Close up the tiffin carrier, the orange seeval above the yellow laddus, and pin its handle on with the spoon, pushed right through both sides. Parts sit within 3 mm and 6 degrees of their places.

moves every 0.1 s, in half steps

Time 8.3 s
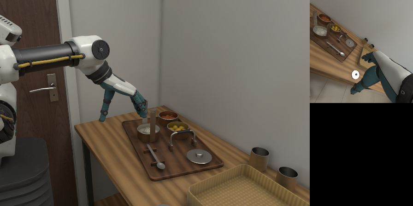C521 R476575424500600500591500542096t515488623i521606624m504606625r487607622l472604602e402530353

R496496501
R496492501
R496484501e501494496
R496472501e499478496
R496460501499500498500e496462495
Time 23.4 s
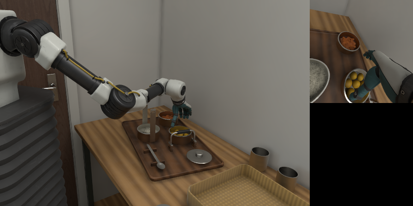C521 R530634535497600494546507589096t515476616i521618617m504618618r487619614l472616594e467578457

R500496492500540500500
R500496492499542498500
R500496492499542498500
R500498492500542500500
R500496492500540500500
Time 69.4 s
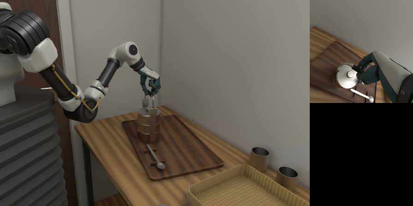C521 R495594528499600500595501532010t515533624i524558625m506558625r490542556l478542551e431590468

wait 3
Rt502518494i498492497m500491497r500501500
Rt501506499i499505501m499487490
Rt500483503i499524503m499483476r500499502l501499501
Rt499463501i495536501m499483459r500499503l500500503
Rt499462498i496536498m501492462r500499505l501497505
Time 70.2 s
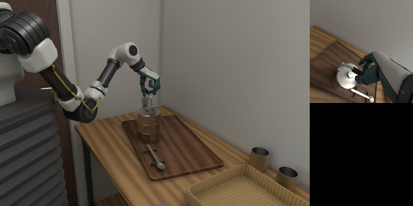C521 R495594529499600500595501532031t515516627i522581628m505544602r490542558l478542552e431590468

Rt500472496i495525495m501498475r500499504l500498504
Ri496513496l500499503
R497496499m500500495r500498504l500500502
Rm500501496
Rr500500502l500500502
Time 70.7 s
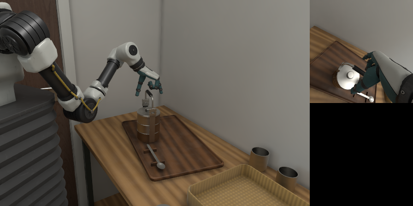C521 R495594529499600500595501532071t515488623i516605623m506542576r490540563l478540557e431590468

R497486499r500501501
R497466497r500501501
R499452484497500499500t500515501i499483500l501499501
R503454463495500497500t500517499i499481496
R506478437492500496500t501515497i500483492
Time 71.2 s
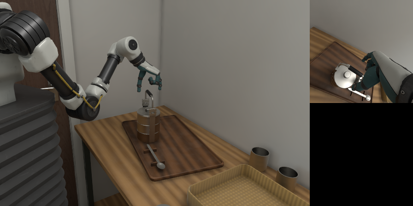C521 R495587526500600499595500532052t515500624i515590623m506543574r490540566l479539559e434588469

R509512415491500497500t500510491i501487484
R508544405491498499500t501511485i501489488
R509564407493498498500t501510487i501490493
R507578416495500497500t501511491i501490498
R507586422495500497500t501510497i501490500
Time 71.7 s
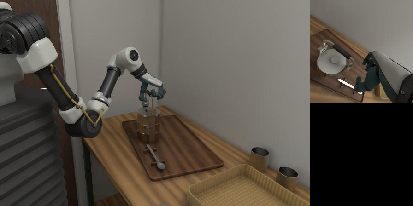C521 R498596506502600493595500532027t516516608i516573608m506543574r490540566l479539559e439595444

R507592429496500499500t501512499i501495500
R508594432496500499500t500505500i500499500
R507598435496500499500t500499499i501497499m500500499
R506600439t500498500i500498500m500501500
R506602444497500499500t500501500
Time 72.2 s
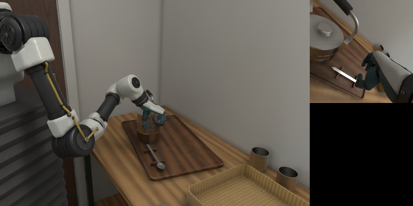C521 R501623487503599489595501532014t517525606i518565607m506543574r490540566l479539559e439595416

R505602448497500497500t501504500m500500501
R504594459t500502499i500497499
R502574474497500499500t500505498i501493497m500500498r500500498l500501498
R500548487t500501499i500498499m500501500r499500500l500501500
R499522496t500501501i499502501m500500501r500500501l500500501
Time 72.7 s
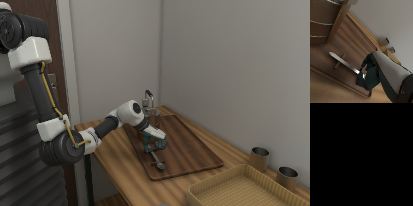C521 R503643478504599487595500532007t517530605i518561606m506544573r490540565l479540558e434594408

Ri499504502
hold
hold
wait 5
R501498504
hold
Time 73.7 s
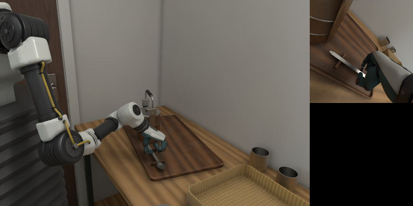C521 R503644478504599487595500532009t517530607i517565608m506543575r490540566l479539560e434595408

hold
hold
R501514502
R501528504497498499500
R501530502
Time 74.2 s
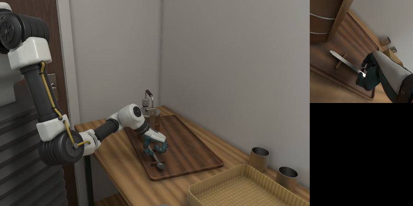C521 R503647478504599487595500533009t517530607i517565608m506543575r490540566l479539560e433595410

R499522503
R498512501
R499504503
hold
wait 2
R500498500
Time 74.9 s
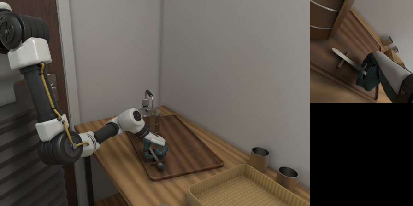C521 R503651478505599486594500533009t517530607i517565608m506543575r490540566l479539560e432596411

R500500500502500499500t501505500i501495500
hold
Rt500504500i501495500
Ri501495500
Ri500495500
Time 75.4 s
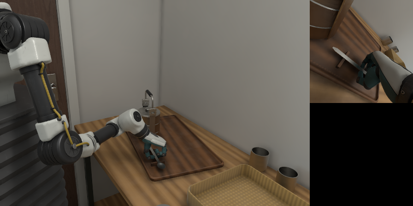C521 R503651478505599487594500533001t517534607i519558608m506543575r490540566l479539560e432596410

Rt500502500i500497500
Rt500500498i500498498m500500499r500500499l500500499
Rt501501498m500500497r500500497l500500497
Ri500498498l501500497
Rt500503499i500497499m500500497r500500497
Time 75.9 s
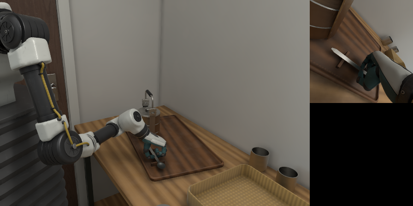C521 R503651478505599487594500533001t518534606i519557607m506543572r490540563l479539557e432596410

Rm500500497r500500497l501501498
Rm500500497l500500498
Rm500500497r500501498l500500498
Rm500500497r499501498l500501498
R498492501
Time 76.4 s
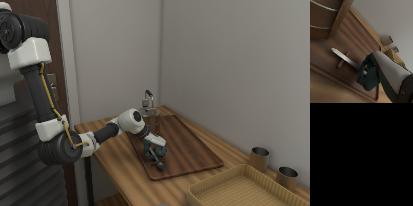C521 R503651478505599487594500533000t517534606i519556608m506543567r490541560l479540554e432596410

R498484501
R498476501
R498468501t501503499i501497500m500501500r500501499
R502454499500502500500
R507432496
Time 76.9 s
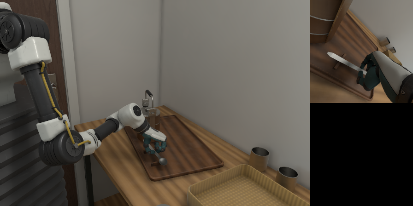C521 R504643478505599487595499532000t518534607i519555608m506544566r490542559l479541553e434595408

R517410493501502502500t500504498i500498499
R524394490503502501500
R527390498503502501500
R524396511503502501500
R515416527503502503500
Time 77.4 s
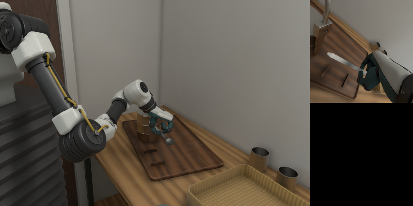C521 R510619477504599490595500531000t517534607i519555608m506544567r490542559l479541553e451584401

R504444539503502501500
R495470537503502501500
R495486523
hold
hold
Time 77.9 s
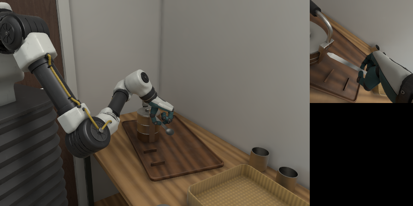C521 R509614483503600491595500530000t517534607i519555608m506544567r490542559l479541553e453585408

hold
hold
hold
R497498503
hold
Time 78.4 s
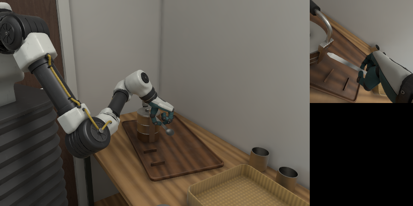C521 R509614483503600491595500530000t517534607i519555608m506544567r490542559l479541553e453586408

hold
hold
R498496501497504503500
R498496501494508506500
R499496503490512509500
R499498504488512510500
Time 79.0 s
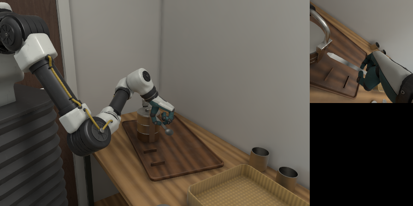C521 R509614483498599487597506524000t517534607i519555608m506544567r490542559l479541553e452587412

R500498506488512508500
R498498507490512507500
R497496509490512509500
R495496510490510509500
hold
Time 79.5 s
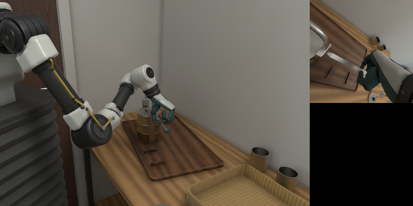C521 R509614484489597479598515514000t517534607i519555608m506544567r490542559l479541553e451590425

hold
R498496501
hold
hold
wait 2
Rt502504498
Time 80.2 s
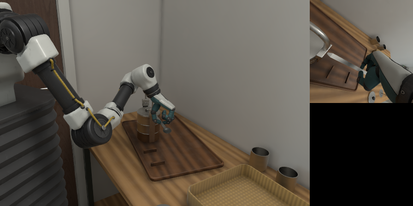C521 R509614484488597478598515514000t517535607i519555608m506544567r490542559l479541553e451590426

hold
R496498501
hold
hold
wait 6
R499496496498500507500
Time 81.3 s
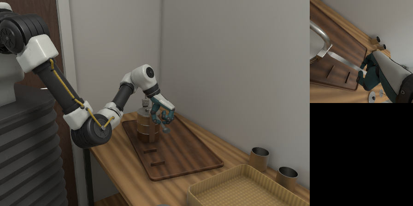C521 R508614484488597478598515514000t518534607i519555608m506544567r490542559l479541553e451590426

R500494494495498512500
R499494498497498516500
R499496503496498514500
R497496505497498509500
hold
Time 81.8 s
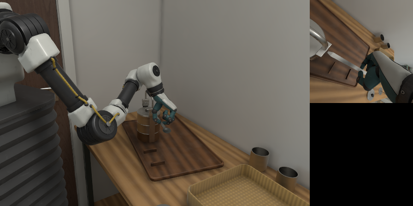C521 R508614484478594475595526515000t518534607i519555608m506544567r490542559l479541553e455588428

hold
R498496501
hold
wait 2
R499498503501500502500
R498500507501500504500
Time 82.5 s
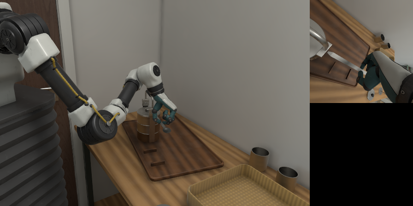C521 R508614484478594475595527515000t518534607i519555608m506544567r490542559l479541553e455588428

R497498511
R494498514
hold
hold
R498496501
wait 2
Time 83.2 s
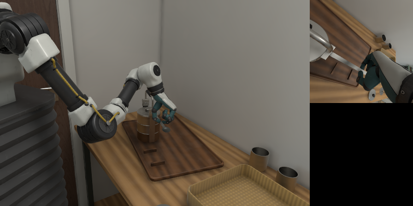C521 R508614486477594475595528515000t518534607i519555608m506544567r490542559l479541553e454588431

hold
hold
R496496501498498501500
R495496504
R493496513
R491496519
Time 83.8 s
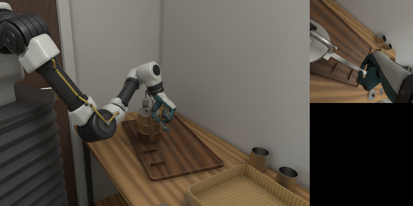C521 R507614488477594474595528516000t518534607i519555608m506544567r490542559l479541553e453589433

R489496524507502502500
R488498529515504502500
R487500538522506504500
R485500545525506505500
R483500547526506504500
